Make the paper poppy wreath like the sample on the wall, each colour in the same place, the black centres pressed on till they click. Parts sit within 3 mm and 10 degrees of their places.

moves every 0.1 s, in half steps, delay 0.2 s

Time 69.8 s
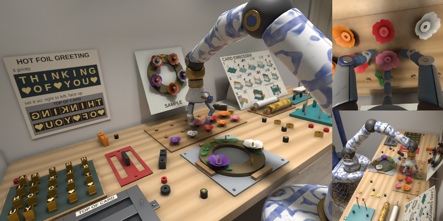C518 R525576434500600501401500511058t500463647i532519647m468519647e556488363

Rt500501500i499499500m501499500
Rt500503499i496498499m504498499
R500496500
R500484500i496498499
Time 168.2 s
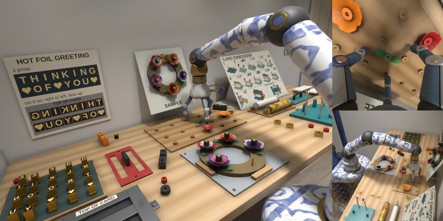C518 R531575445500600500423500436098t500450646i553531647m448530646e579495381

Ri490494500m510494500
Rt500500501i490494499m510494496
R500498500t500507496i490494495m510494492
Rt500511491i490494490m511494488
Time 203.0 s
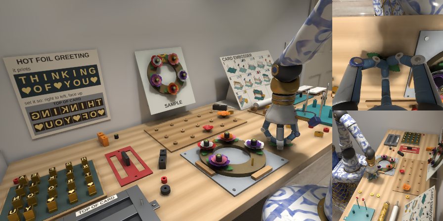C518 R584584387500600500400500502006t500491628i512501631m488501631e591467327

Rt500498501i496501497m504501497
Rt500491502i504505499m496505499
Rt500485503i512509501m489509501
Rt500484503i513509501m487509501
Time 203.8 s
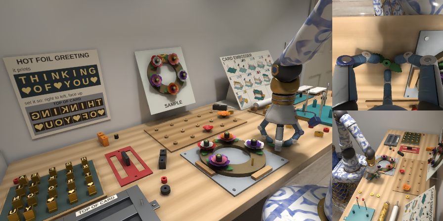C518 R584584387500600500400500502041t500471633i524514633m476514633e591467327

R500498500
R500496500
R500494500
R500494500
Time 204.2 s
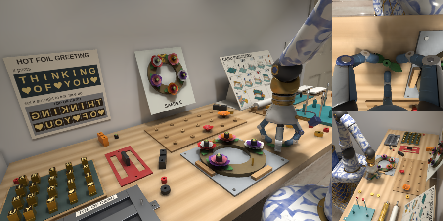C518 R584584387500600500400500502042t500471633i525514633m475515633e591467327

R500492502
R500490502
R502486500500494500500
R502480500500486500500
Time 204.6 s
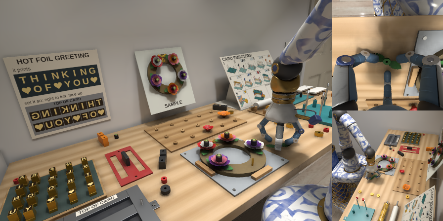C518 R584582387500600500400500502042t500471633i525514633m475515633e591467325

R504478501500472500500
R506482501500456500500
R507486504500448500500
R507486504498450500500
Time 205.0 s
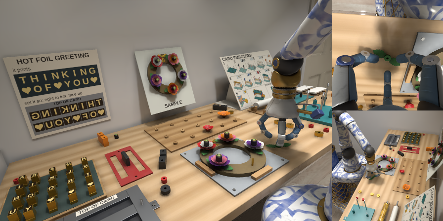C518 R585578387500600500402500481042t500471633i525514633m475515633e591466322

R505488503500458500500
R503492503500470500500
R502496500500484498500
R500498500500494498500
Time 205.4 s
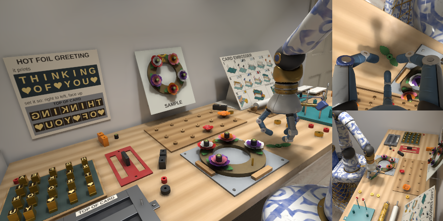C518 R586576387500600500412500453042t500471633i525514633m475515633e591466321

R500498500500498500500
R500500500
hold
hold
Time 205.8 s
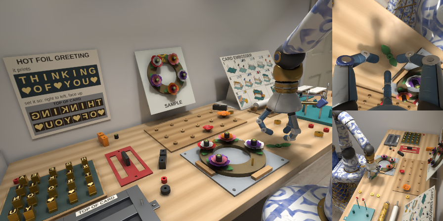C518 R586575388500600500414500449042t500471633i525514633m475515633e591466321

R498510500
R496524501
R494530501
R492530500
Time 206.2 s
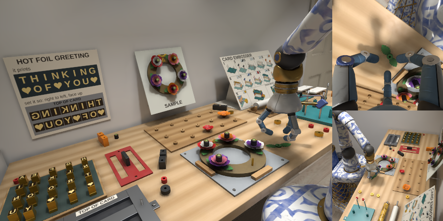C518 R586577387500600500414500449042t500471633i525514633m475515633e591466323

R494524501
R498520500
R500514500
R500510500
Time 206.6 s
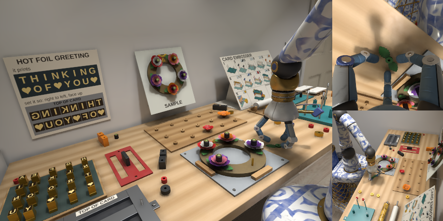C518 R584583388500600500414500449042t500471633i525514633m475515633e591467327

R500506500
hold
hold
Rt500505500i497498500m503499500
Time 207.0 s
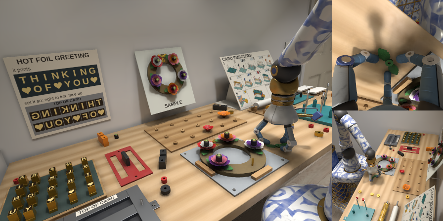C518 R584585388500600500414500449042t500471633i525514632m475514632e592467329

Rt500506500i496498500m504498500
Ri496498500
Rt500503500i496498500m504498500
Rt500502500i496498500
Rt500502500i496498500m504498500
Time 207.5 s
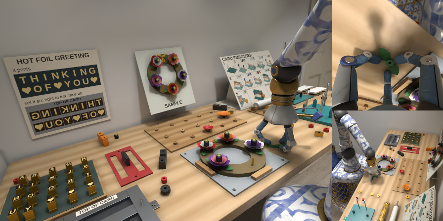C518 R584585388500600500414500449033t500476632i522512632m478513632e592467329

Rt500503500i496498500
Rt500503500i501500500m504498500
Rt500504500
Rt500504500m504498501
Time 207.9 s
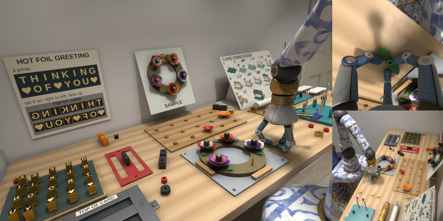C518 R584585388500600500414500449027t500479632i519511633m481510632e592467328

hold
Rt500503500m504498500
Rt500503500m504498500
Rt500504500m504498500
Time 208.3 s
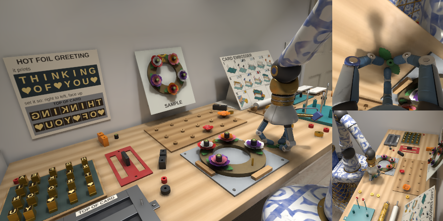C518 R584585388500600500414500449022t500483632i520511632m485508632e592467329

Rm504498500
Rt500504500m504498500
Rt500504500m504498500
Rt500504500m504498500
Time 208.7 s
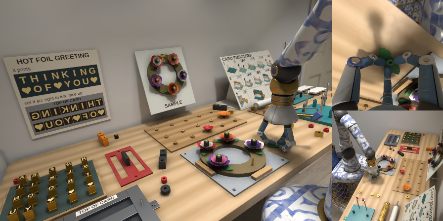C518 R584585388500600500414500449016t500487632i520511632m489506632e592467329

Rt500504500m504498500
Rt500501499i497499499m502499498
Rt500502497i494497497m504498496
hold
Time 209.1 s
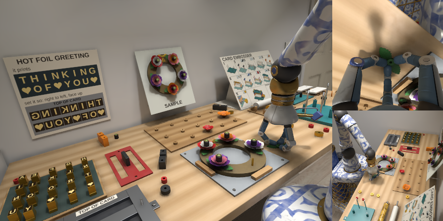C518 R584585388500600500414500449012t500491633i521512633m492504633e592467328

R500494500500502500500
R498478500500504500500t500502499m503499498
R495464497500512500500
R488458491500532500500
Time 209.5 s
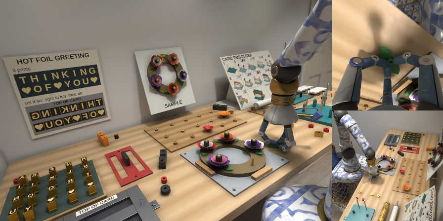C518 R584583388500600500413500450011t500490632i520511632m492504632e591467327

R478460487500550500500
R475470484500560500500e485500466
R473480484500564502500
R473484484500566502500
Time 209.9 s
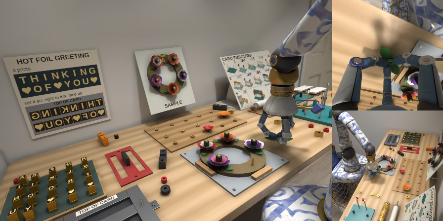C518 R580575385500600501402500481011t500490632i520511632m492504632e589466318

R473484482500566500500
R473484482500566500500
R471484484500566500500
R473484484500566502500
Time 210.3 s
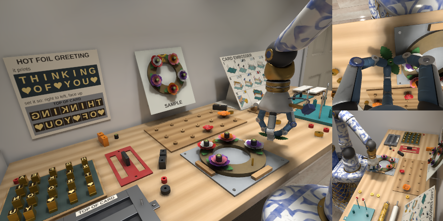C518 R575572381500600501403500523011t500490632i520511632m492504632e587467312

R473484484500566502500
R473486482498566500500t500502498i496497499m504500498e481506475
R473484484500566500500
R473484482500566500500
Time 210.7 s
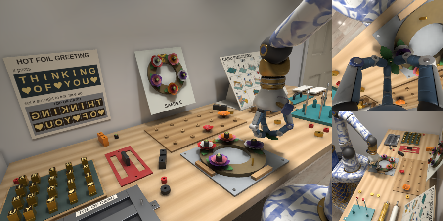C518 R569568378500600501425500567011t500490632i520511632m492504632e584468307

R475484482500562502500
R476486487500558502500
R478488487500550500500
R484492490500536500500
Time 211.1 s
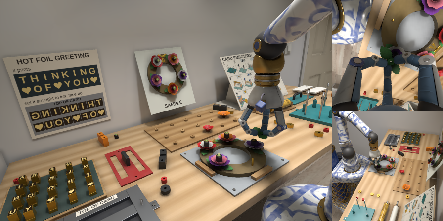C518 R563565374500600501464499593012t500490632i520511633m492504632e580470301

R491494494500522500500t500502499i495497497
R497498497500510502500i496498497m502500499
hold
Rt500501499
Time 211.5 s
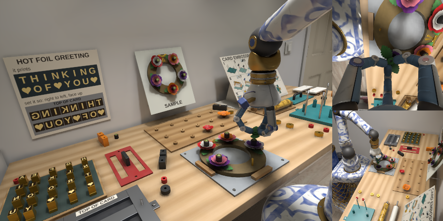C518 R560563372500600501488499599011t500491632i520511633m493504632e578471298

hold
Rt500501500i496497498 B498500500
B488501500
R500498500 B475501500
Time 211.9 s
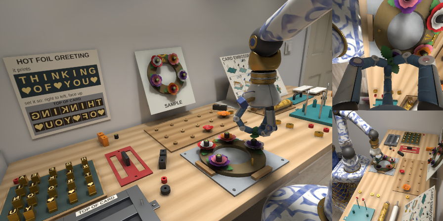C518 R560564372499600500488499599011t500491632i520511632m493504632e578470298

B468502500
B474502500
B488501500
Rm501500500
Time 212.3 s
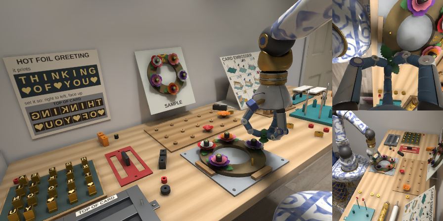C518 R565563361499600501488499599011t500490632i520511633m493504632e583470288

hold
hold
hold
hold
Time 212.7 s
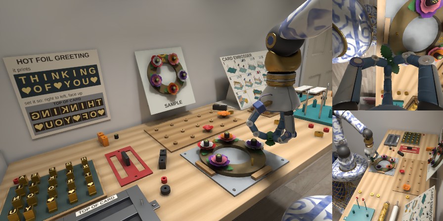C518 R565564361499600500488499599011t500490632i520511632m493504632e584470288

hold
Re511496504
Re523494509
R500500500e523494509
R497500497500510500500e512498503
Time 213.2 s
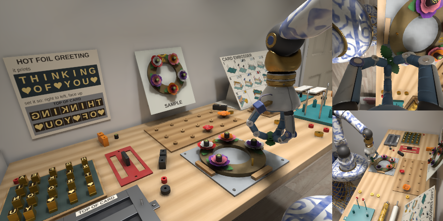C518 R565563361499600500488499599011t500490632i520511632m493504632e586470289

R491502494500522500500
R484504490500538500500
R478506487500550500500
R478506487500554500500t500502498i495498497m501499499e503500497
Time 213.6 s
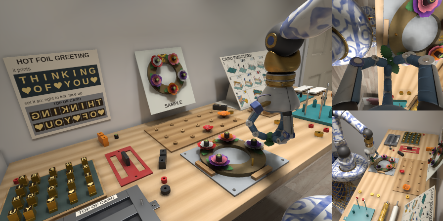C518 R564564360499600500499500600011t500490632i520511632m493504632e587470289

R478504487500550500500e516498503
R484502490500538500500i494497497m502498498e510498502
R489502494500526500500
R495502497500514500500i495497497m502499499
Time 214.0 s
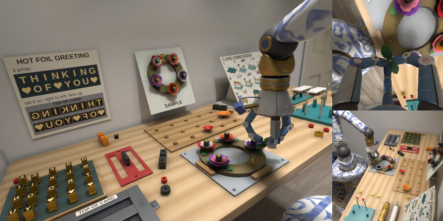C518 R559565358500600500536500593011t500490632i519511632m493504632e588470288

R498500500t500502499i497497498m501500499
hold
Ri496497498
hold
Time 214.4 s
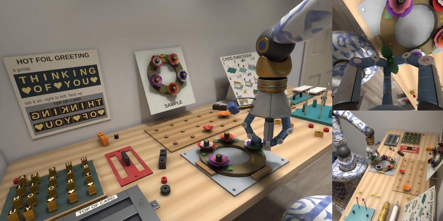C518 R558565357500600500544500590011t500490632i519511632m493504632e587470288

hold
hold
R484514499500498500500
R470526498502494502500
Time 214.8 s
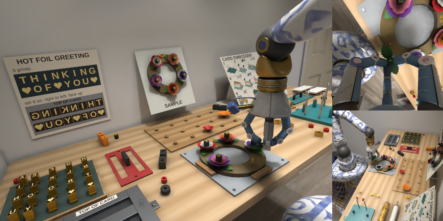C518 R558565357500600500544500590011t500490632i519511632m492504632e587470288

R465530499502494502500
R470526498500494502500i496496497m502500499
R484518499t500503498i495496497
R500512500i496496497
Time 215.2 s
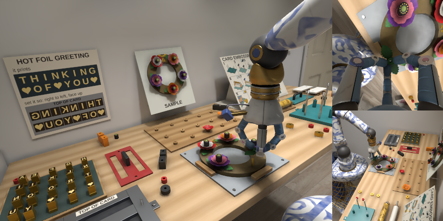C518 R551571356499600501541500591011t500490632i519511632m493504632e588468295

R506510501t500502499i497497498m501501500
R506510501
R502514500i496497498
R500520500
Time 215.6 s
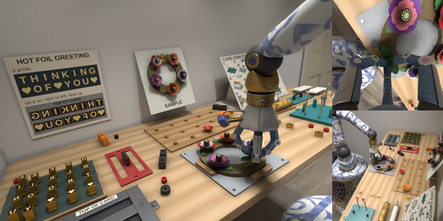C518 R552573357499600501540500592011t500490632i520511632m493504632e588468297

R500522500
R500522500
Rm501500500
R500504500
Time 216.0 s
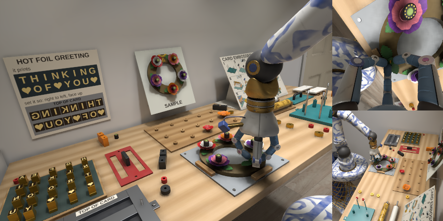C518 R552578357499600500540500592011t500490632i520511632m493504632e589467302

hold
hold
Rt500501499i497498498
Ri499499500m500500499
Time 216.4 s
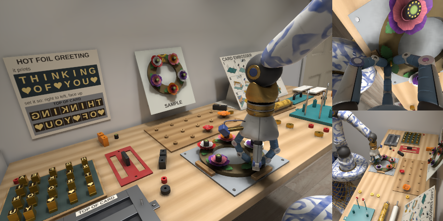C518 R552579357499600501540500592011t500490632i520511632m493504632e589467302

Rt500499500i501500500m499500500
Rt500498500i501501500m499501500
Rt500497500i502501500m498501500
Rt500490500i506504500m490506500
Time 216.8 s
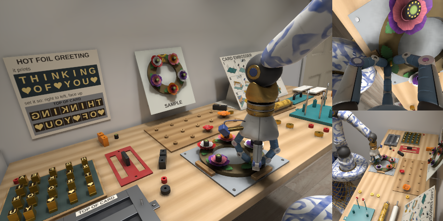C518 R552579357499600501540500592013t500489632i520511633m492505632e589467302

Rt500486501i510506503m486508500
Ri507505502
Rt500494500i503502499
Ri498500498
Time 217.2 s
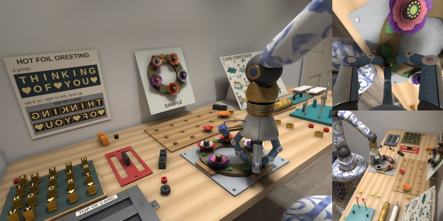C518 R552579357499600501540500592036t500476633i528516635m481511632e589467302

R500496500i497499498
R500482500i496498499
R499464504i496498500
R502448521500498500500i496498500
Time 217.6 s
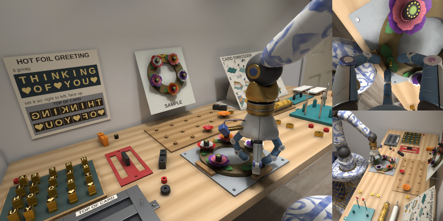C518 R552577357499600500540500592038t500475633i526515632m478513632e589467301

R505444542500496500500
R507462571500496498500
R509484594500494498500
R510498604500492500500
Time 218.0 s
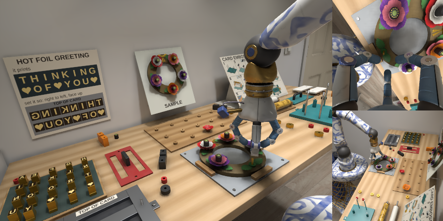C518 R552567365499600501538500592035t500475633i522513632m478513632e589467302

R510500604500492500500
R508500606502494498500
R508502606502494498500
R508502606502492500500
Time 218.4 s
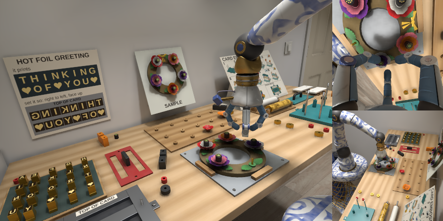C518 R555566391500600500533500594035t500475633i522513632m478513632e596468327

R508502606502492500500e525536595
R510502606502492500500
R510502606502492500500
R508502604502492498500
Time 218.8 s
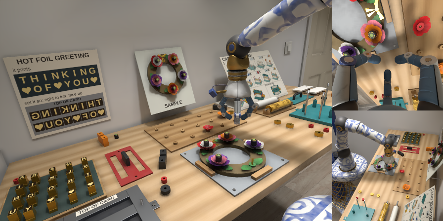C518 R557567411499600500528501596035t500475633i522513632m478513632e601476349

R506502604502494498500
R508502606502494500500
R508502604502492500500
R506500595502492498500
